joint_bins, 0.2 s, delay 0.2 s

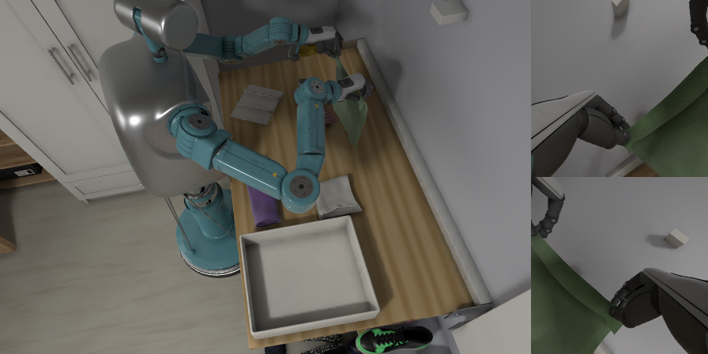R joints 72 58 -60 123 27 -71 66, 574 -242 1085, 47 2 -88, 88 -3 47, 1, tips 16 41 123, 22 57 125, 5 57 125. L joints 63 2 -46 95 3 -79 40, 620 -25 1083, 46 -10 -88, -86 19 -47, 0, tips 16 -39 125, 22 -54 126, 4 -54 127. Torso joints 308. Base. Camera 41 -885 1915, 15 53 -84, 90 -43 -11

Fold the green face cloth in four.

128 130 129 130 128 128 129 0 128 128 128 128 128 128 128 128 128 128 127 127 130 127 126 128 0 128 128 128 128 128 128 128 128 128 128 115 119 125
